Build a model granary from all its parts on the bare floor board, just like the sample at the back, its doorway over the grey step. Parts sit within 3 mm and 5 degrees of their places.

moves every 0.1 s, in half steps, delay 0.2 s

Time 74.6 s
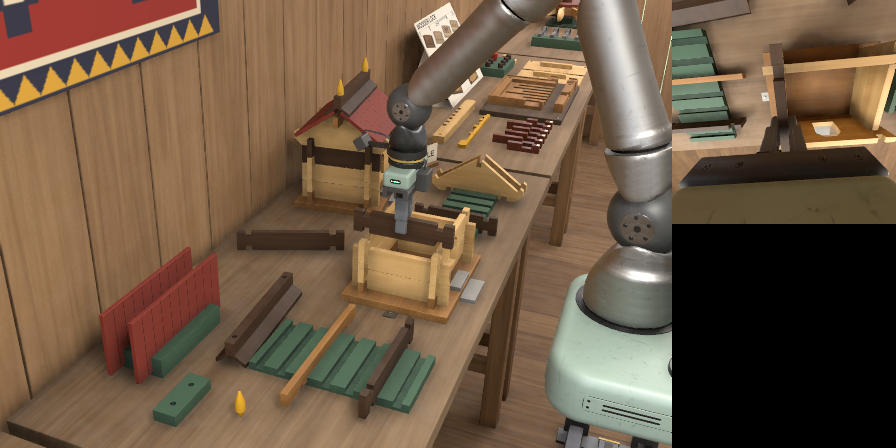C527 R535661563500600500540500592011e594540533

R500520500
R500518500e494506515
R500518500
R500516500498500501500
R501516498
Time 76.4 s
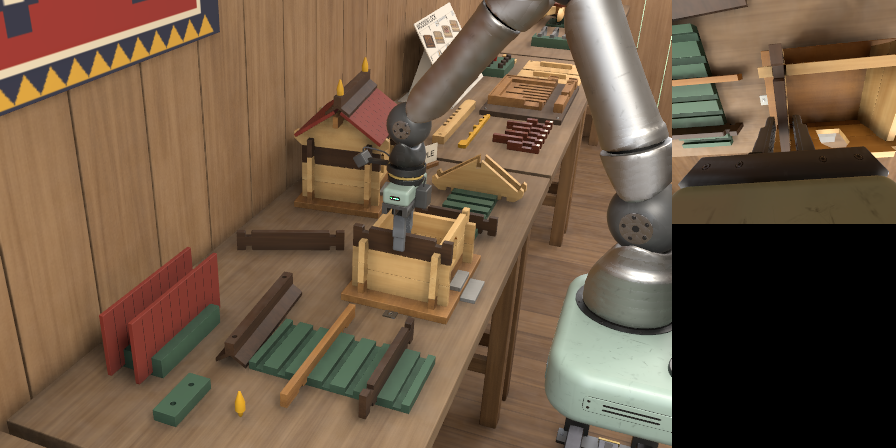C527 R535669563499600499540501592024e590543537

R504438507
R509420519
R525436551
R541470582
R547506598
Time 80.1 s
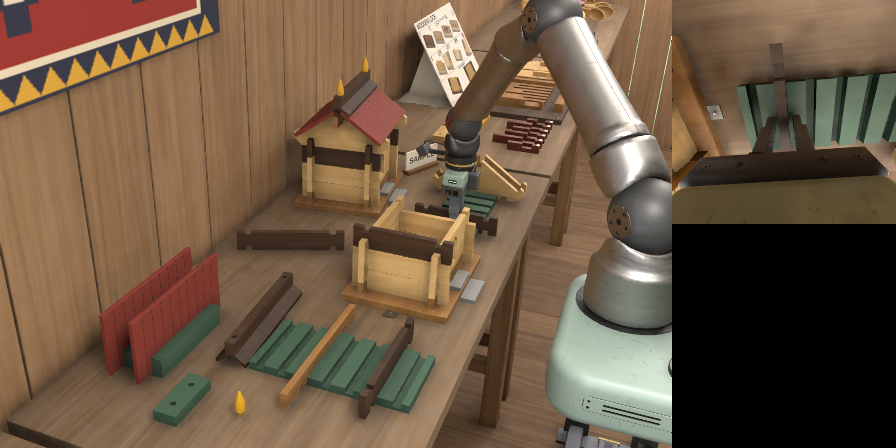C527 R573694640500600500540500592020e596569582

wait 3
R500480500
R499456498
R493424488
R484402475
R472398451
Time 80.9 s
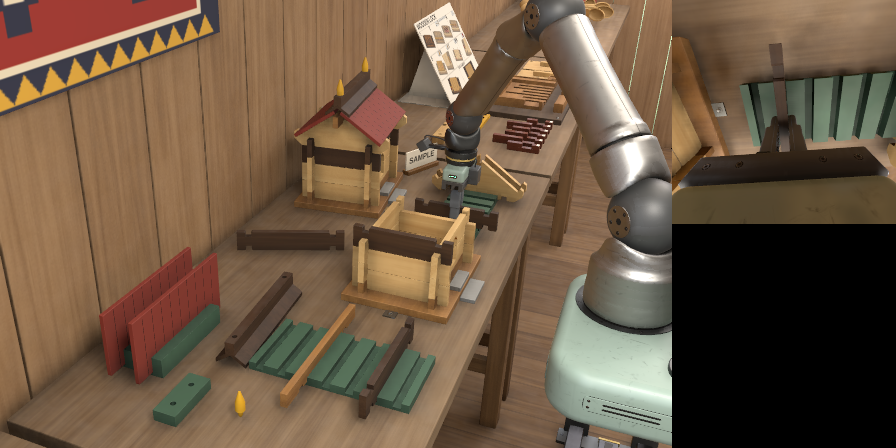C527 R573689639500600500540500592011e597566580

R460410427
R450428411
R445442401
R446460404
R453476416
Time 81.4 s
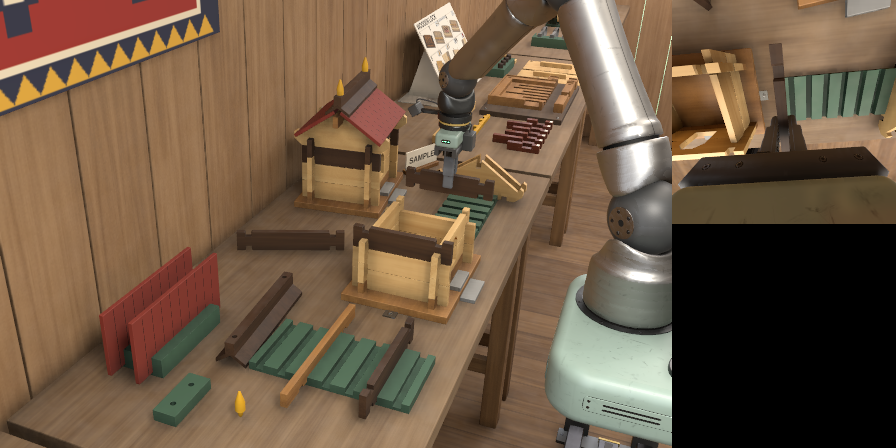C527 R562663621500600500540500592011e598548556

R468498443
R483512470
R493514490
R497508497
R500504500
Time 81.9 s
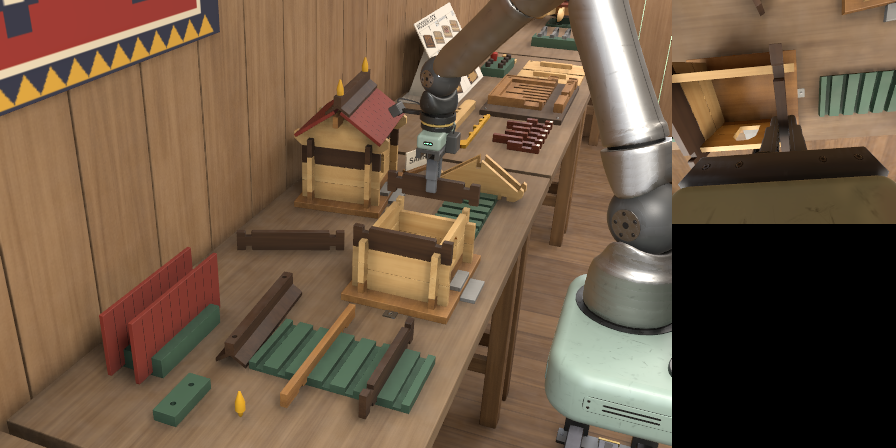C527 R553660605500600500540500592011e597545549

hold
hold
hold
R500510500
R502520499
R502520501
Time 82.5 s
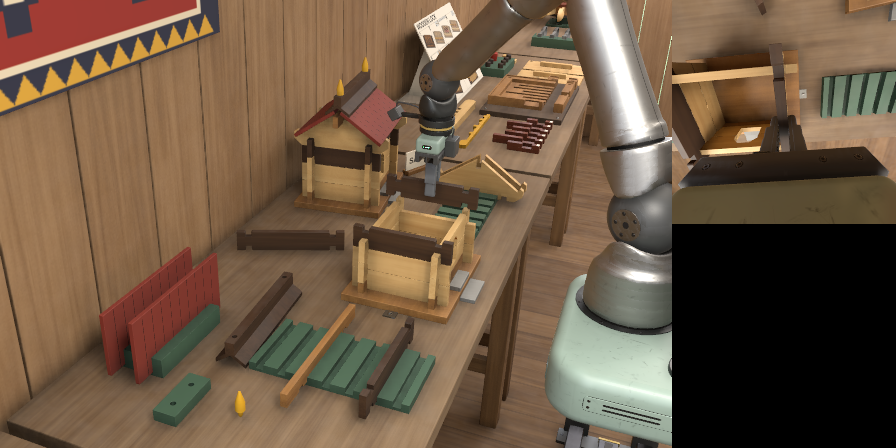C527 R553661604500600500540500592011e597545550

R500516500
R500516500
R500518500
R500518500
R501516498
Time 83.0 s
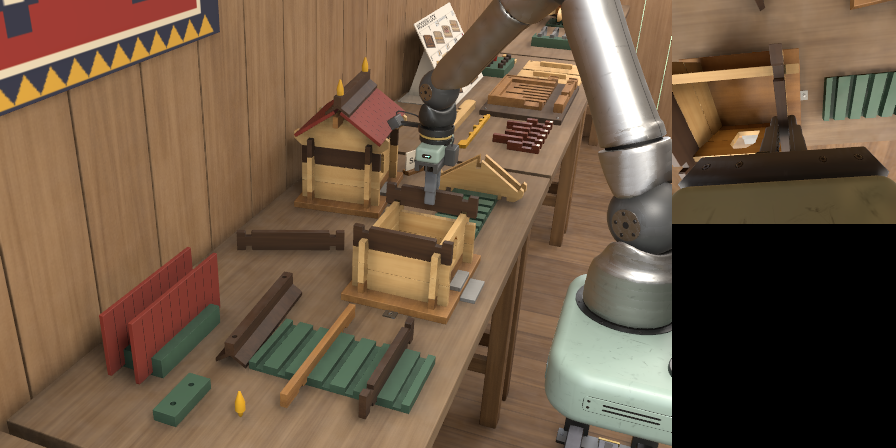C527 R553666604500600500540500592011e595546552

R500508500
R500502500
hold
hold
R500500500500502500513
hold
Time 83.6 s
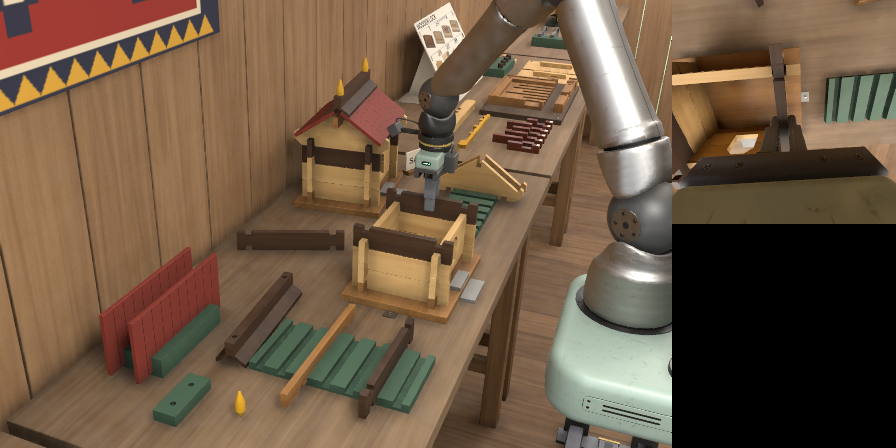C527 R553669604500600500540500592011e594548553

hold
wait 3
R500484500
R499462498500498500500
R496430486500492500500
R492412469500486500500
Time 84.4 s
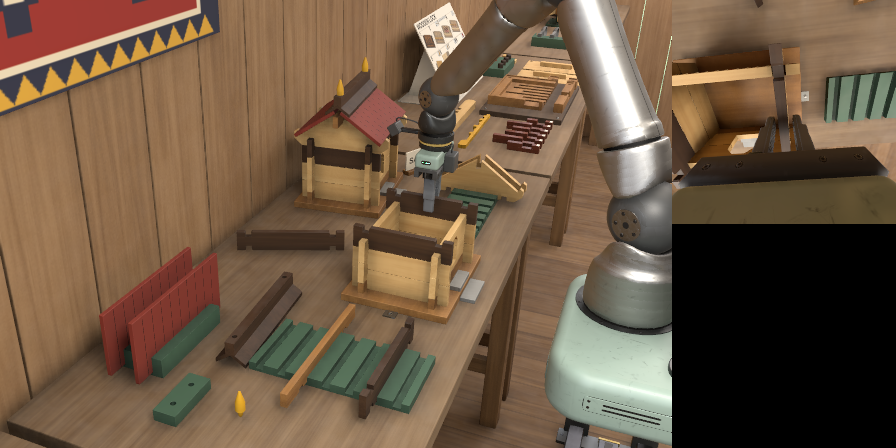C527 R553667604500600500540500592024e595546551

R482432431500470500500
R473470397500454500500
R466498383500446500500
R467514381498446499500
R467522381498446499500
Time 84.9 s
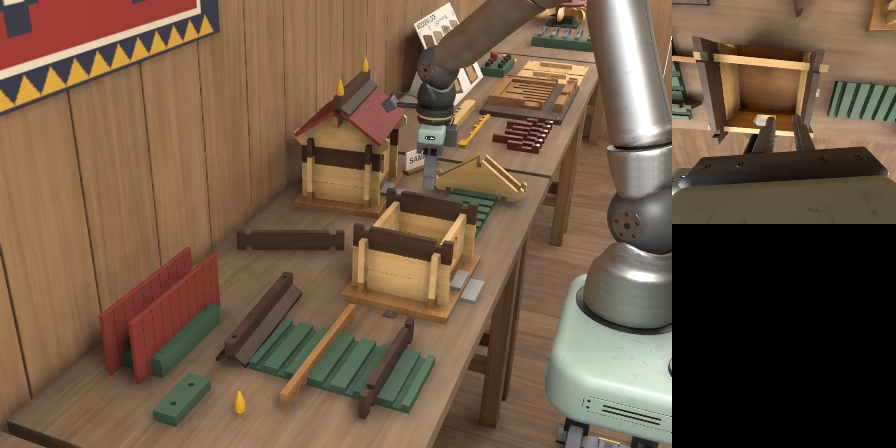C527 R549652586499600500513500599024e603539536

R465522380500446500500
R468520379500446500500
R467520381500446500500
R466520383500446500500
R467522381498446499500
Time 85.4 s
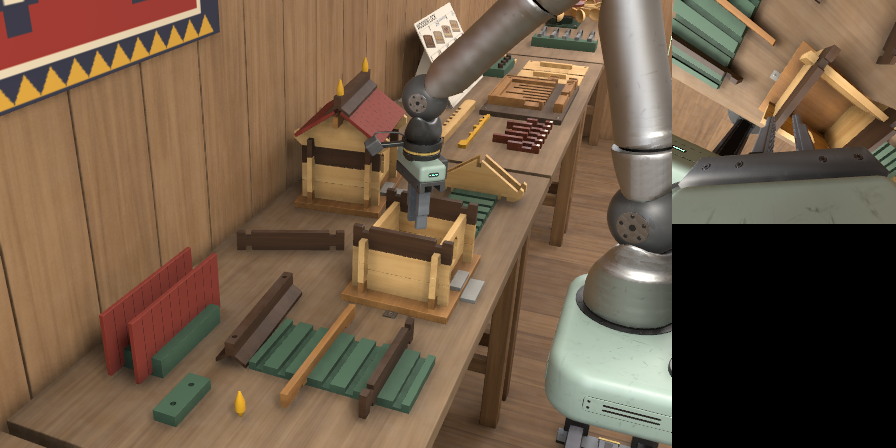C527 R539657553500600500461500592024e601537528

R467522381498446499500
R467524381500448500500
R468536385499450502500
R471552396498452499500
R478566423498464499500
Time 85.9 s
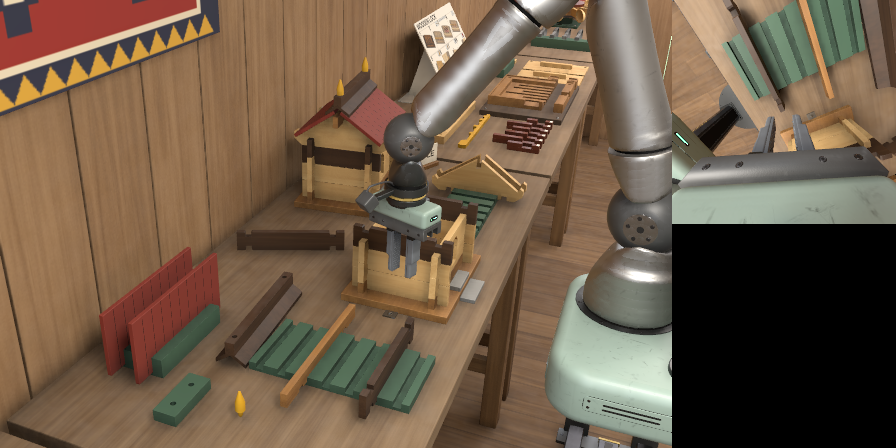C527 R530664520500600501421500561024e591540524

R485574450499478502500e426536504
R492560475499490502500
R498540491
R500520500500500500500
R499510502
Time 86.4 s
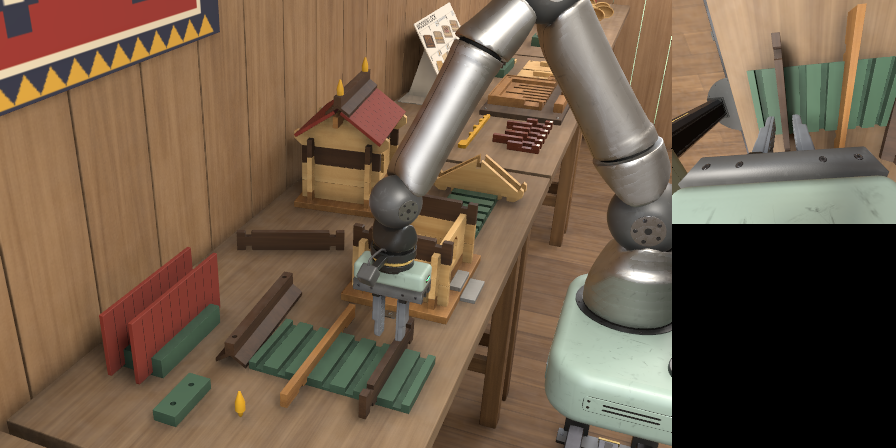C527 R526680504500600500408500540024e575547525

hold
hold
hold
R502512501
R502528499
R500540500
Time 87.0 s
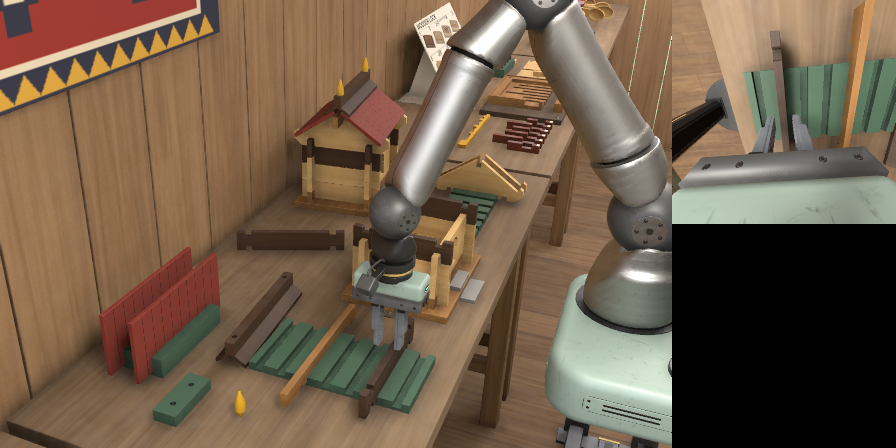C527 R526683504500600500408500540024e572549524

R500544500
R500536500
R500522500
R500510500
hold
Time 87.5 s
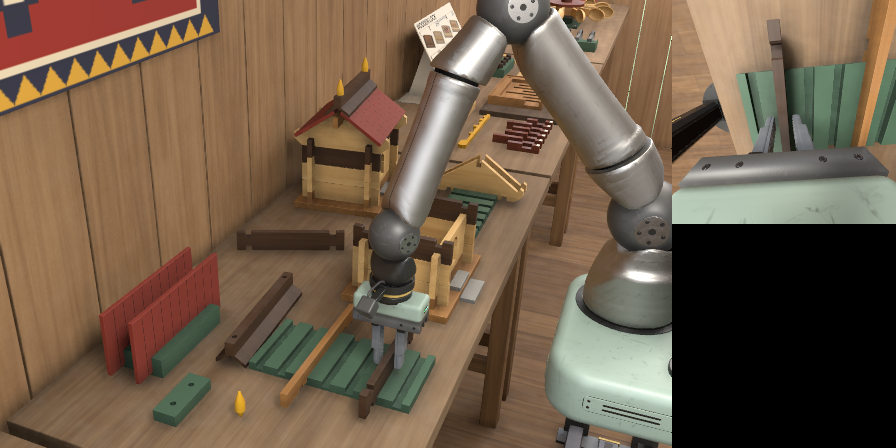C527 R526693504500600500408500540024e564554523

R500500500
R500498500500500500476
R500500500
R500500500
hold
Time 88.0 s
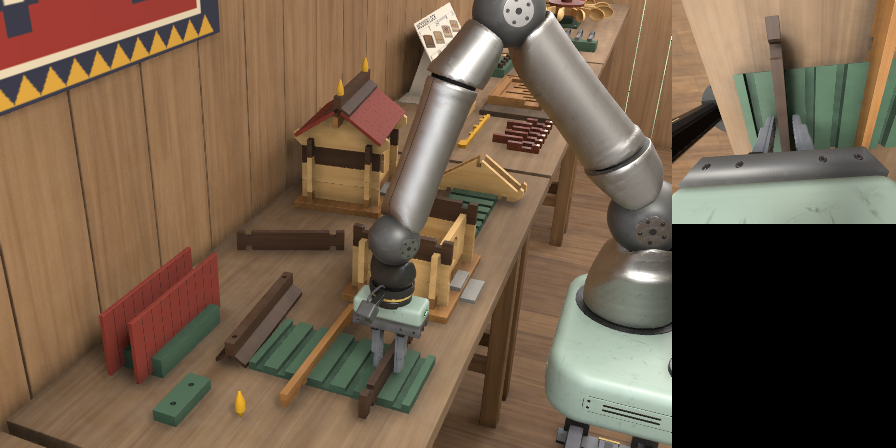C527 R526694504500600500408500540023e564555523

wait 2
R500484500
R500460500
R500426500
R499400502
R503384505
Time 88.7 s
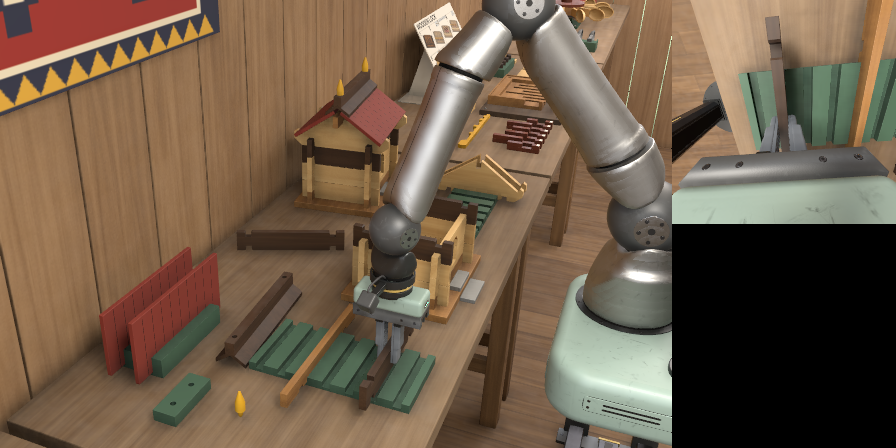C527 R526685504500600500408500540012e571550524

R507380512
R520394541
R534416572
R544450593
R551476608
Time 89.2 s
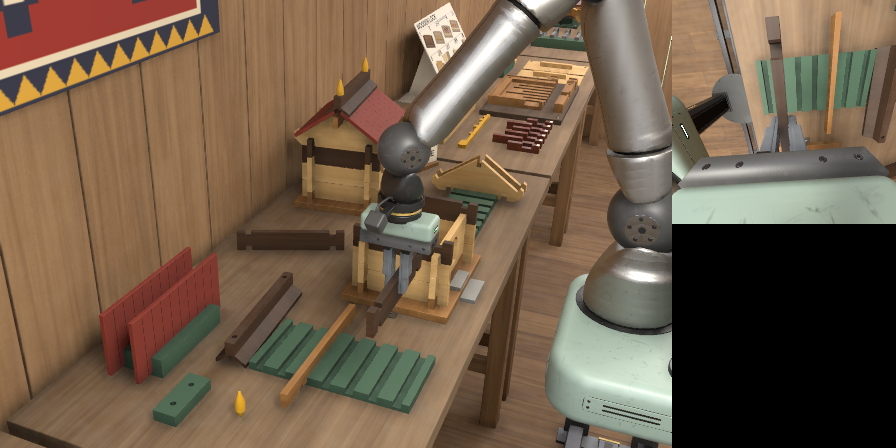C527 R530655513500600500408500540012e598537522

R553492615
R553498615
R553498615
R553498615
R555498613
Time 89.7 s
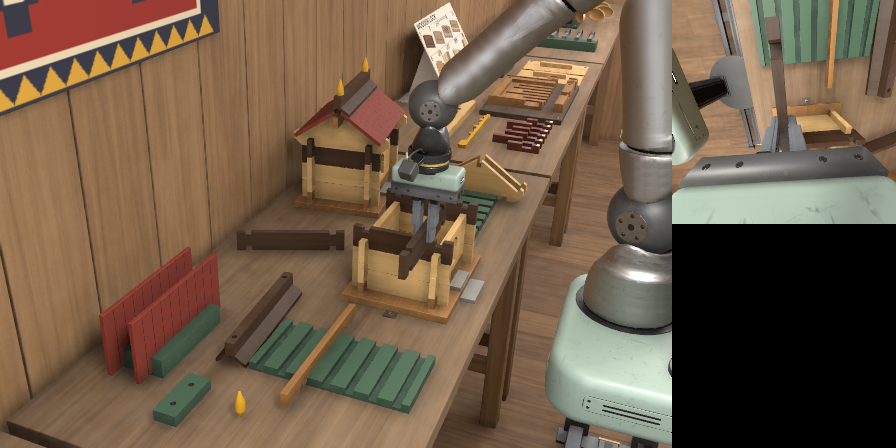C527 R545652544500600500408500540012e610535521

R552500610
R549502601
R540506586
R527512559
R514514533
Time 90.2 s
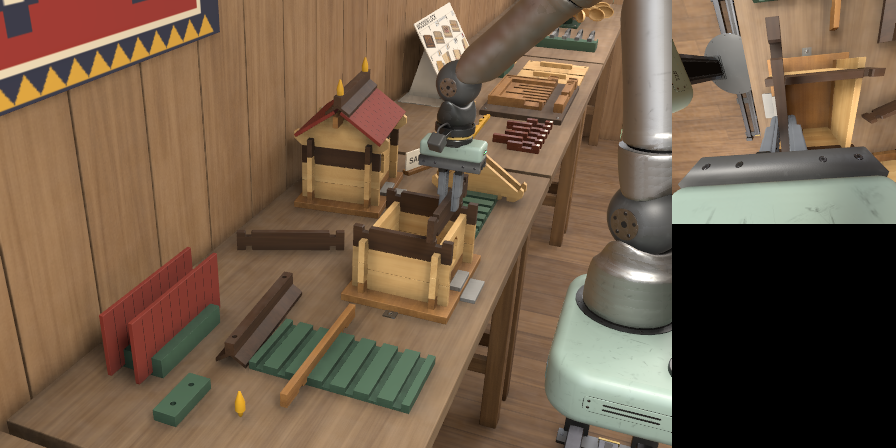C527 R559653572500600500408500540012e611535528

R504512514
R501508502
hold
hold
hold
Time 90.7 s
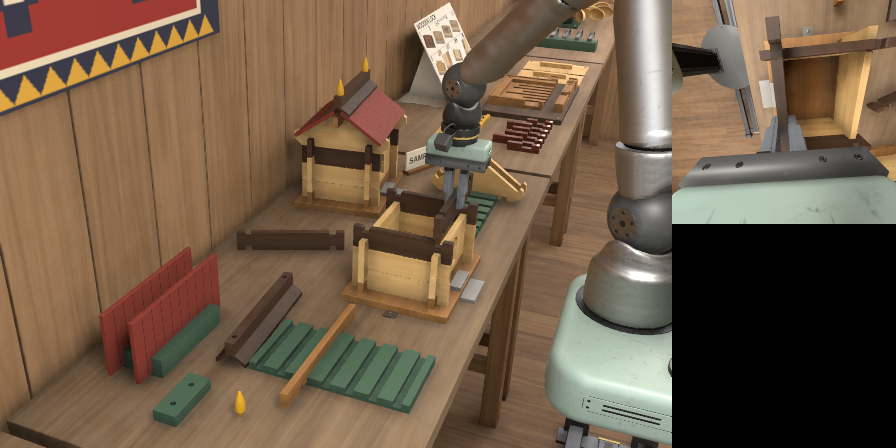C527 R560655577500600500408500540012e610536531

R500510500
R501520498
R501520498
R500516500
R500516500
R500518500
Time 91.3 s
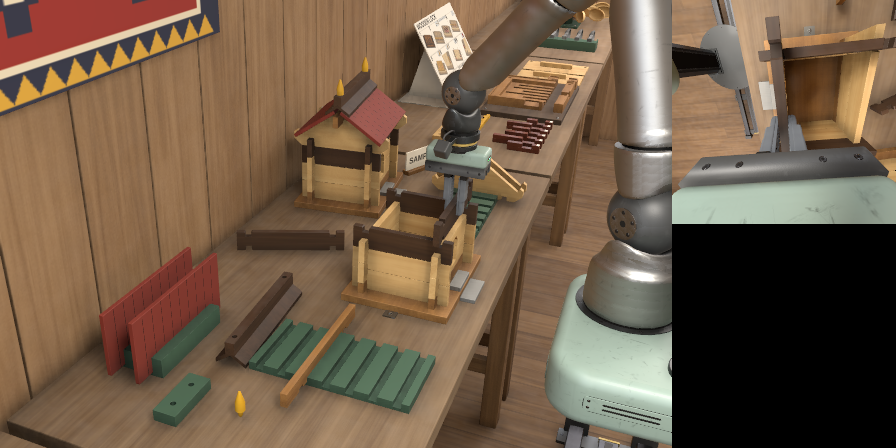C527 R560659576500600500408500540012e608537534

R502516501
R500516500
R500510500
hold
hold
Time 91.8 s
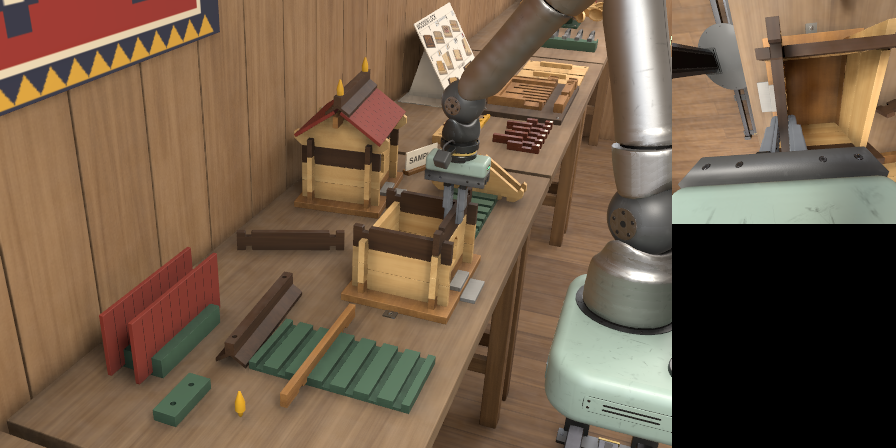C527 R561663577500600500408500540012e607538536

R500502500500500500513
hold
hold
hold
hold
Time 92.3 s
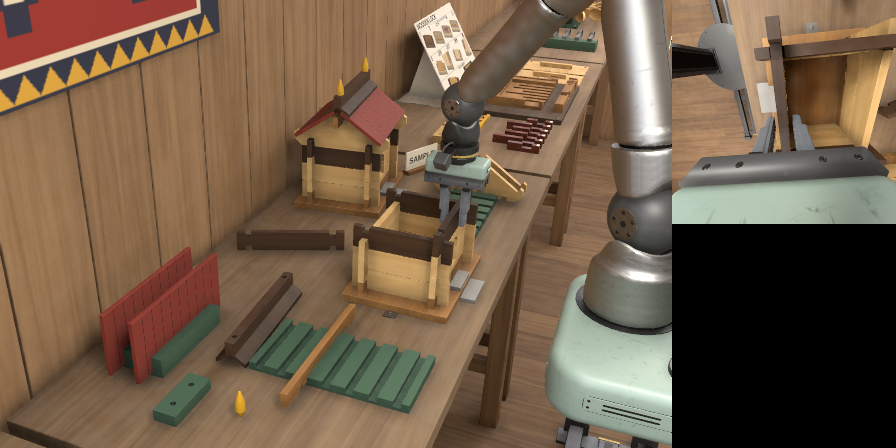C527 R561664577500600500408500540025e606538537

hold
R500482500
R498462501
R490434506500504500500
R476418512498510499500
R442442527498524499500
R410484545500538500500
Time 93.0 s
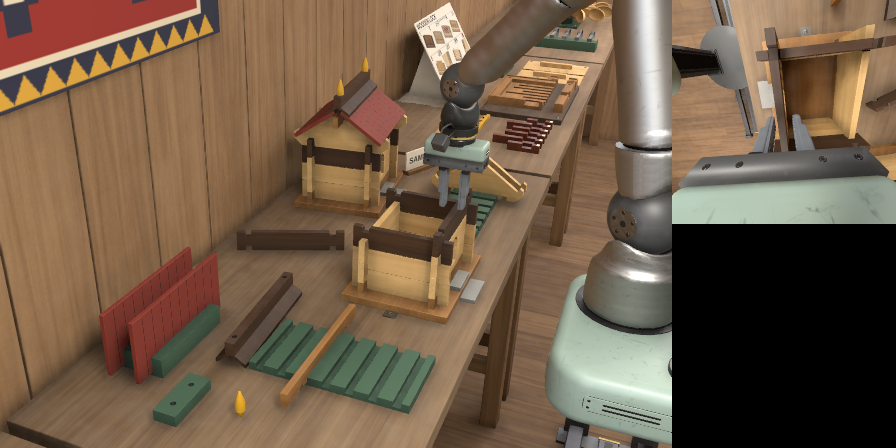C527 R559653578500600500409500542025e609536532

R396524552500542500500
R399542550500542500500
R399550550500542500500
R399554550502542501500
R399554549502542501500
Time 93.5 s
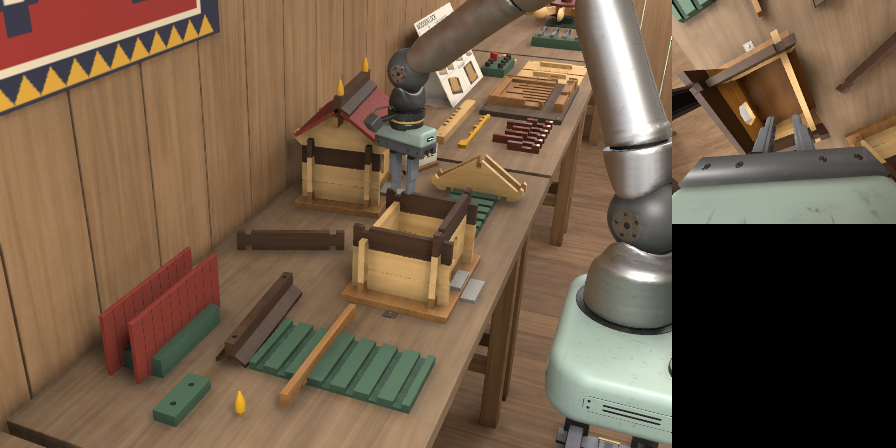C527 R531655591501600499433501574025e592546548

R399554549502542501500
R399554549501542502500
R397552548501542502500
R399552550502542501500
R401554549502540501500
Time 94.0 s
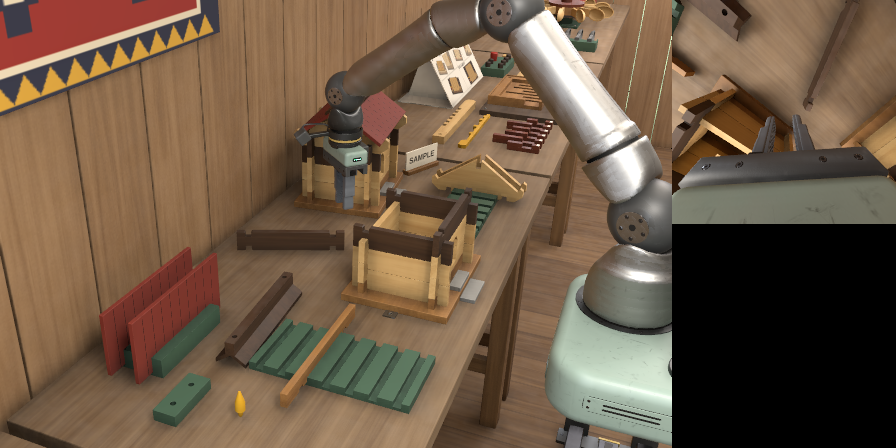C527 R504669604500600500467500594025e569566560

R411552544499536502500
R428546536499530502500
R452536524501520502500
R473526513502510501500
R488516507502504501500
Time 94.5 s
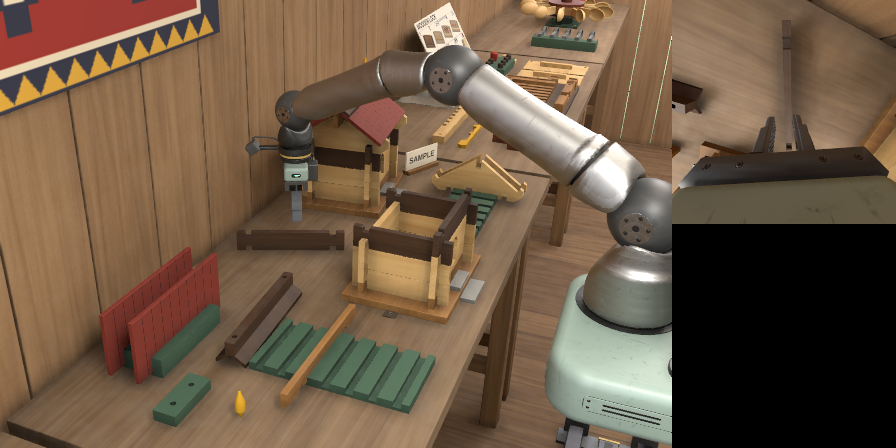C527 R483681614500600499496501600025e554590566

R495510503
R500504500
R500502500
hold
hold
R500514500
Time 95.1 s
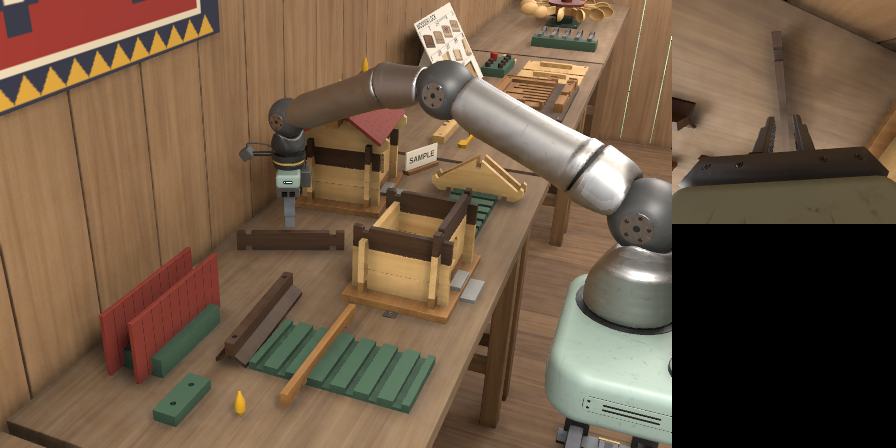C527 R481684616500600500499500600025e551596566

R502528501
R502540501
R502544501
R500538500
R500522500
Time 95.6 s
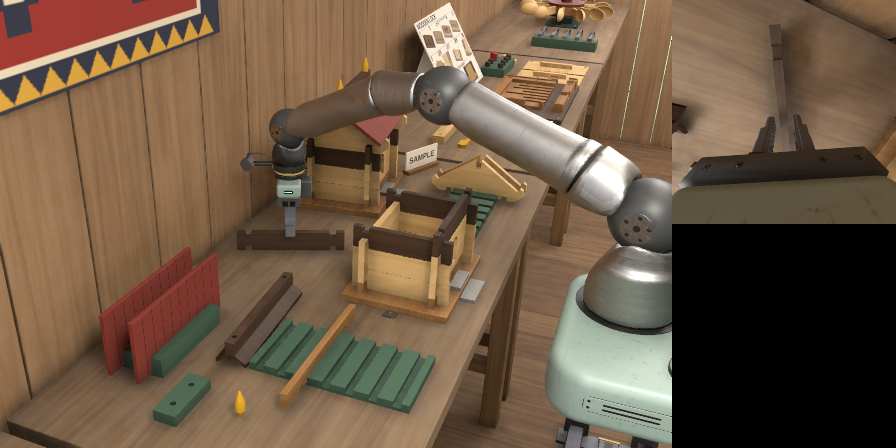C527 R481692616500600500499500600025e550600567

R500510500
hold
hold
R501498498500502500476
hold
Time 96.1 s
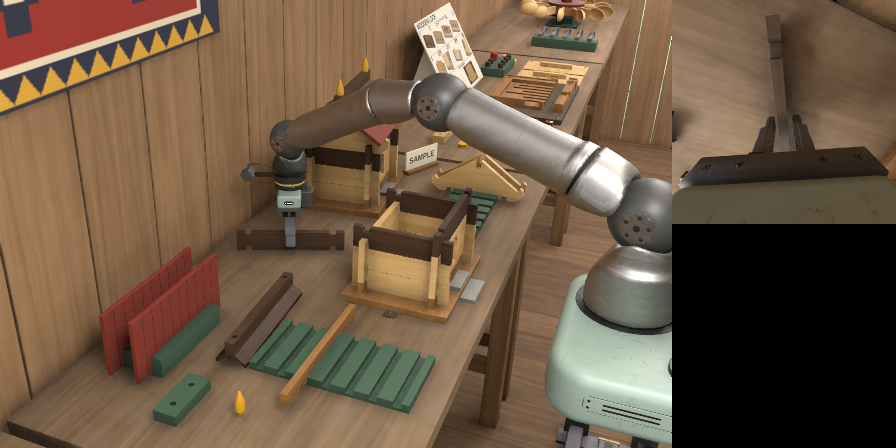C527 R481695616500600500499500600025e550602568

hold
hold
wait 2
R499484502
R499464502
R500432500
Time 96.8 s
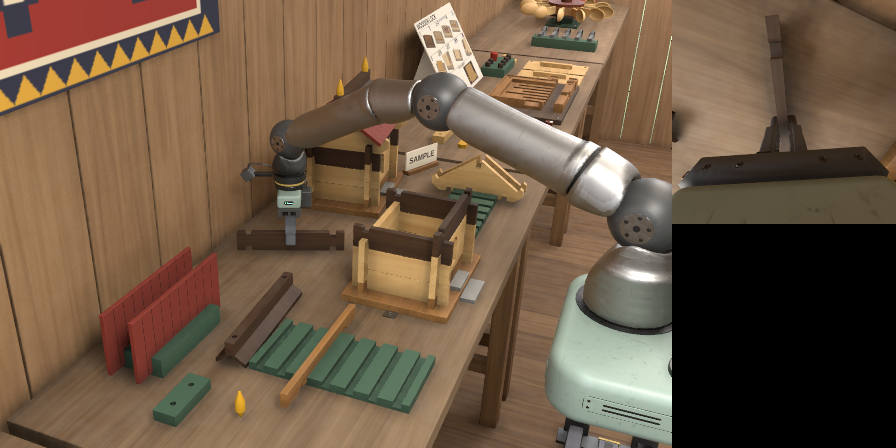C527 R481694616500600500499500600012e550601567

R501406498500498500500
R507390496500494500500
R519390491500486500500
R541398478498470499500
R564416464498456499500
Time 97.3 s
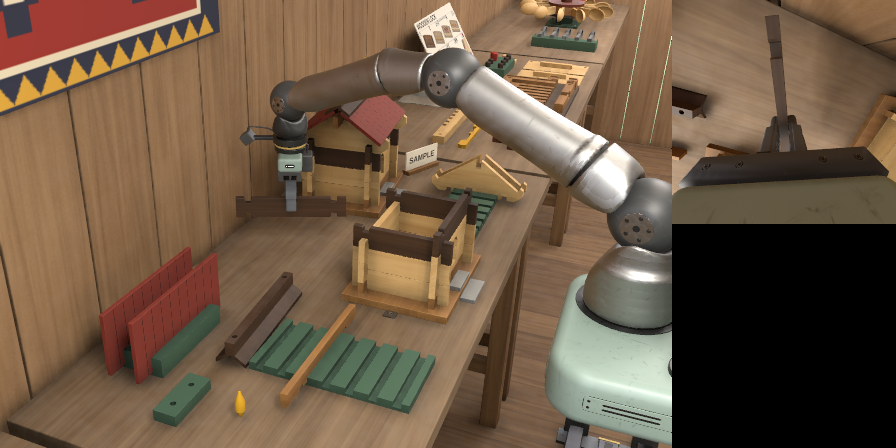C527 R483669615500600501494499600012e555586564

R580438458500446500500
R588458454501440498500
R588472454499438498500
R586476453498438499500
R588480454500438500500
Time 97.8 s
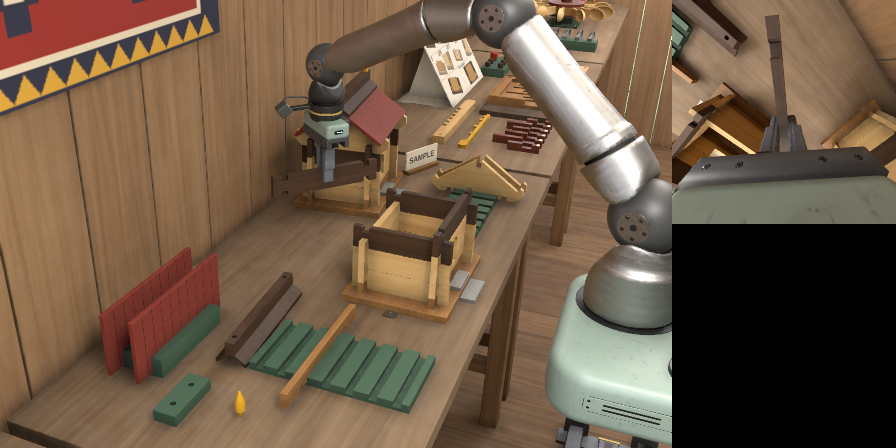C527 R502654605500600500450499587012e570564559

R586486453500440500500
R576500459499446498500
R561512467499456498500
R537522479500474500500
R517524490500490500500
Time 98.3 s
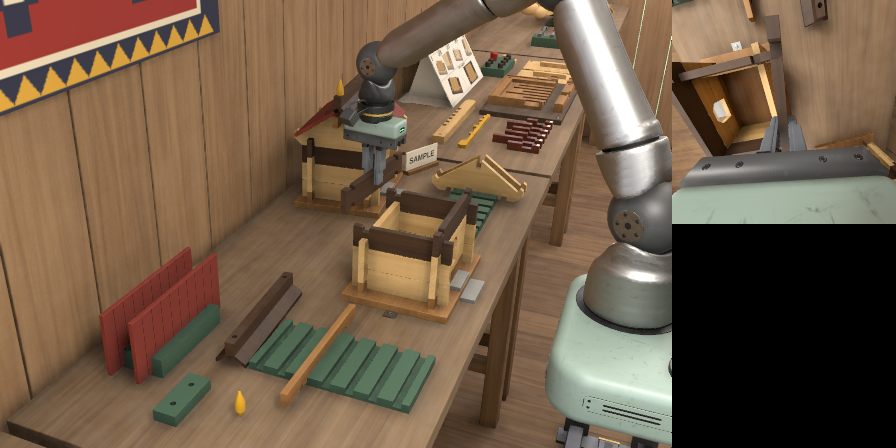C527 R526651592500600500410500544012e592547550

R504518499498496499500
R499510502
hold
R500500500
hold
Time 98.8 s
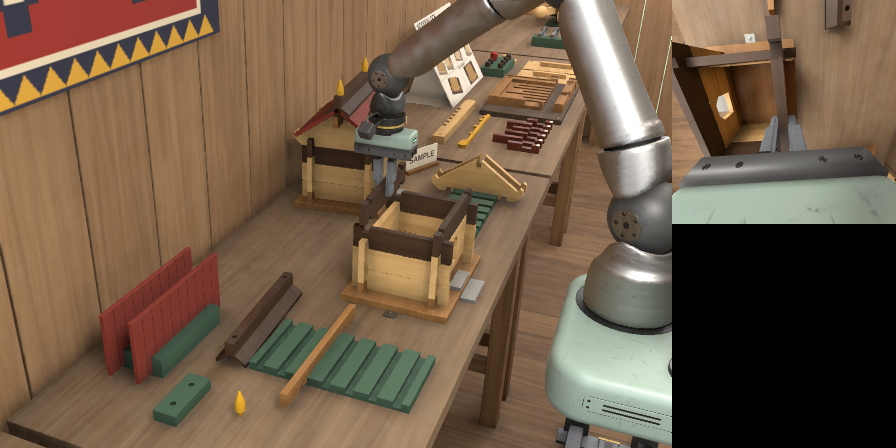C527 R528655591500600499408500540012e592547550

hold
R500508500
R502518499502500499500
R502520499
R501518498
R500518500
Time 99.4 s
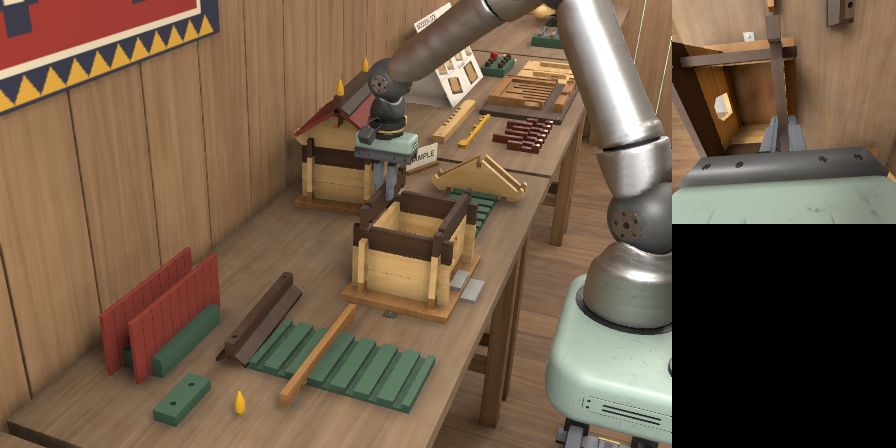C527 R529658591501600501408500540012e591547551

R500518500
R500516500
R500514500
R500508500
hold
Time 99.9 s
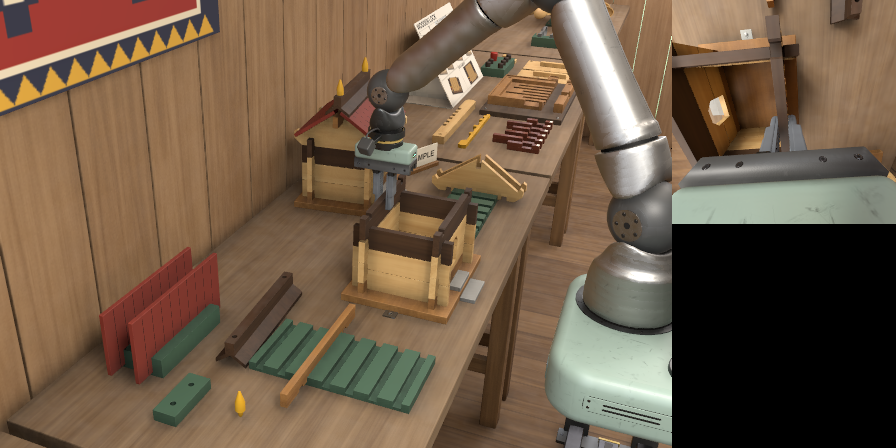C527 R528663591500600501408500540012e589549553

hold
R500500500500500500513
hold
hold
hold
hold
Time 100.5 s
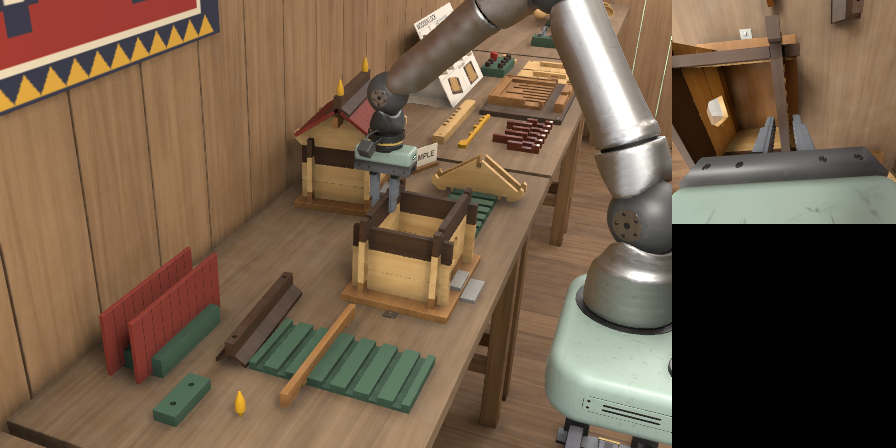C527 R529663591500600501408500540025e589549553

hold
R500496500
R500482500e503482503
R500466500e503464503
R502456501e502456501
R500456500e501458498
R500458500e500460500
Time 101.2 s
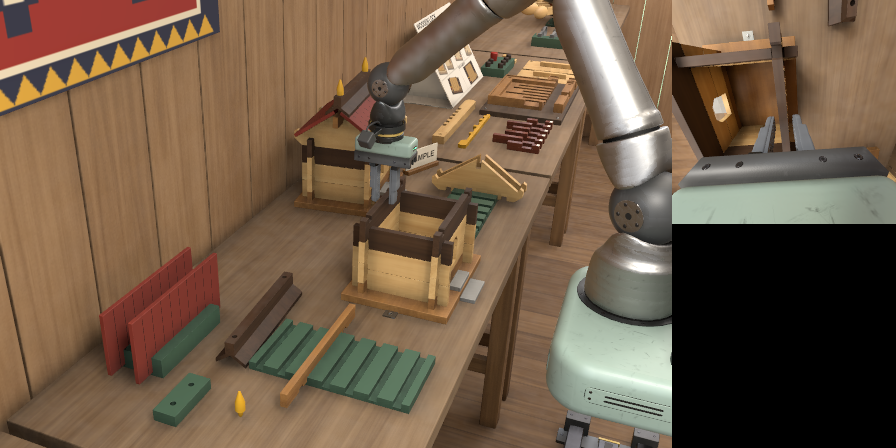C527 R529658591500600501408500540025e590545553

R500470500e497466503
hold
hold
hold
hold
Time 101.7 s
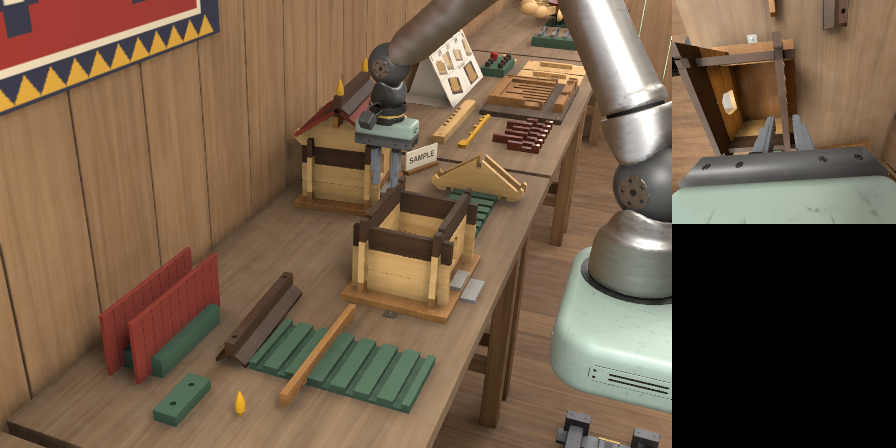C527 R529651591501600501408500540025e589536553

hold
R507490512500506500500
R517482528500514500500
R538488556499528502500
R558502583499540502500
R569514601500546500500
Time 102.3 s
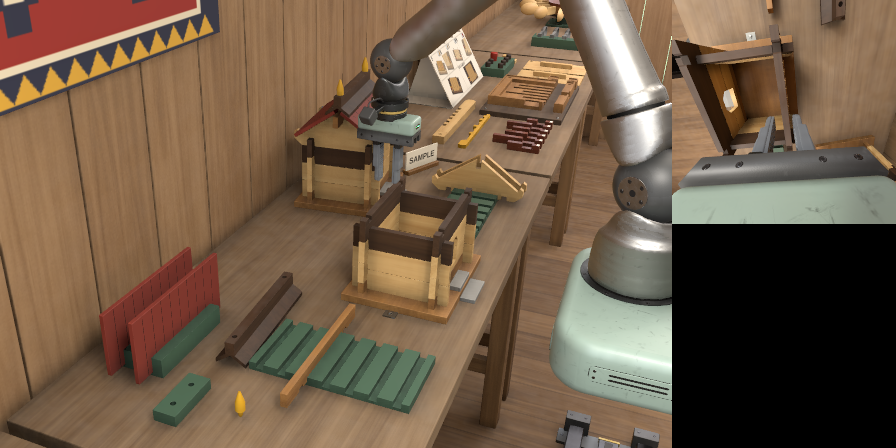C527 R530648594501600501410500544025e591536553

R568520604500548500500
R570524605500550500500
R572524605500550500500
R571524603500550500500
R571524603500550500500
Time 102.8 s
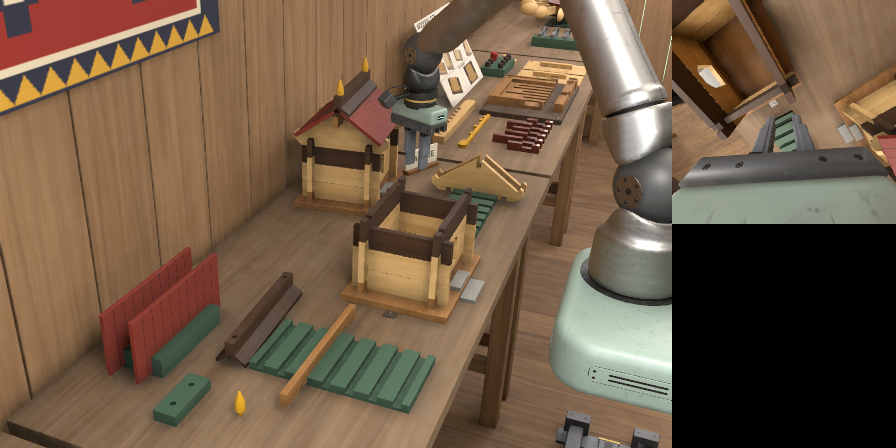C527 R550653623500600500442500581025e595542566

R572524605502550501500
R572524605502550501500
R570524605500548500500
R570524605500548500500
R570526605501550498500
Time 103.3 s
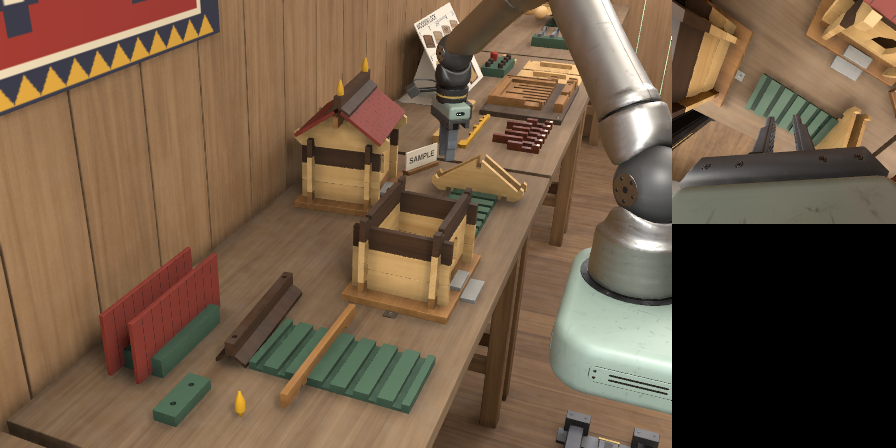C527 R568659649500600500481500598025e598551579

R569526602502548499500
R563526594502544501500
R554524580502538501500
R537522554502526501500
R520518531500514500500
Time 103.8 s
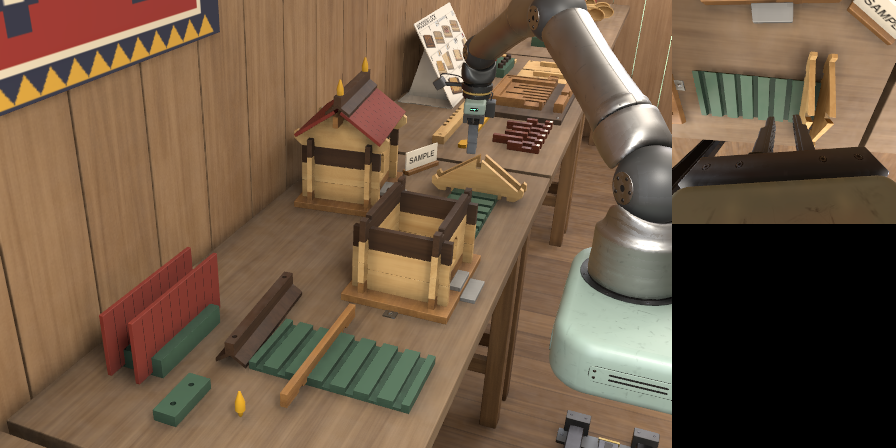C527 R587666677500600500527500596025e603572595

R509512513500506500500
R503508505
R500504500
hold
hold
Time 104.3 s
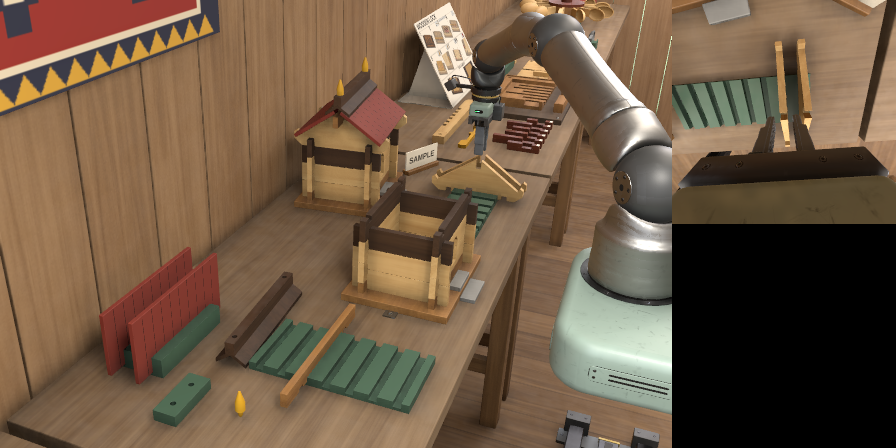C527 R593670686500600500540500592025e605583601

hold
R500516500
R501534498
R501550498
R500554500
R500544500
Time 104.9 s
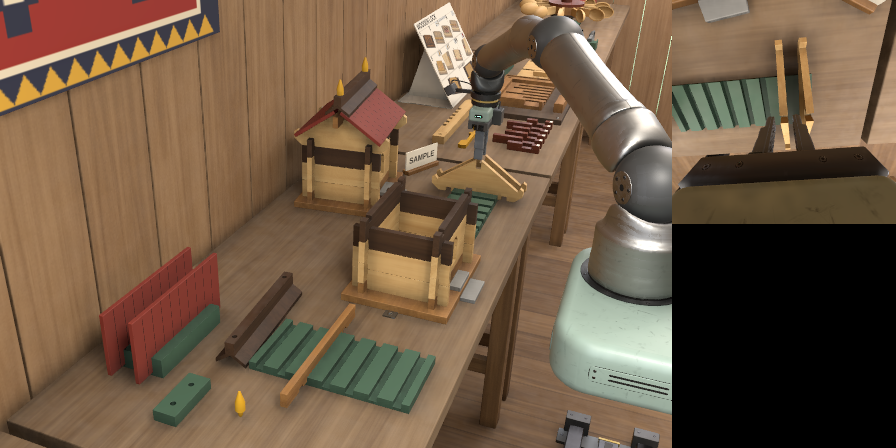C527 R593675686500600500540500592025e605586602

R500526500
R500512500
hold
hold
R500500500500500500476
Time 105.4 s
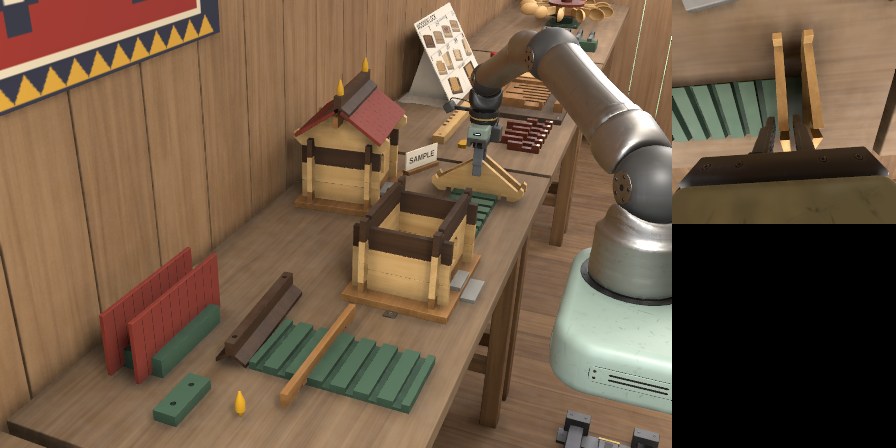C527 R593684685500600500540500592025e605590603

hold
hold
hold
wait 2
R500482500
R499462498
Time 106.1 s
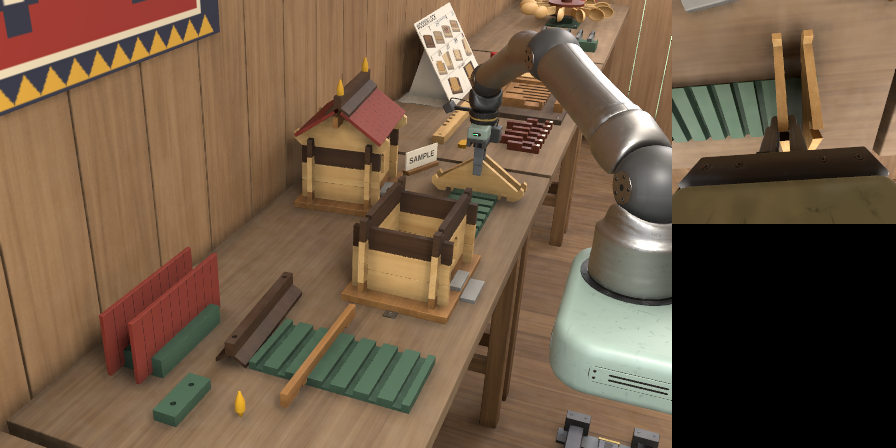C527 R593684686500600500540500592012e605590603

R496430493
R491406481
R479400457
R468412431
R456432411
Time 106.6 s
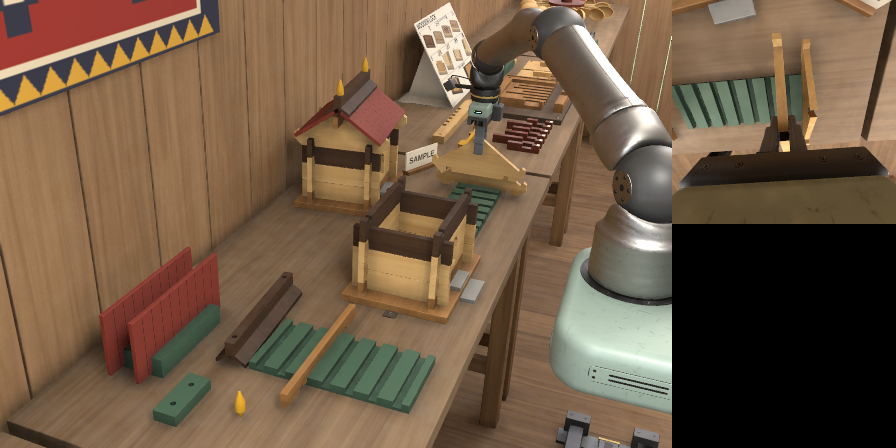C527 R591666682500600500540500592012e604580599

R452450397
R449460392
R449464392
R451466393
R449466392
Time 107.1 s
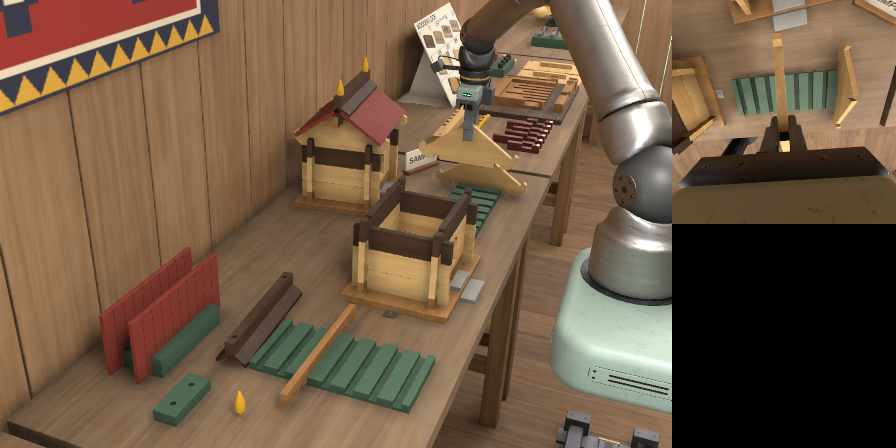C527 R577650653500600500540500592012e599548576

R449464392
R449464392
R449466392
R449466392
R447466392
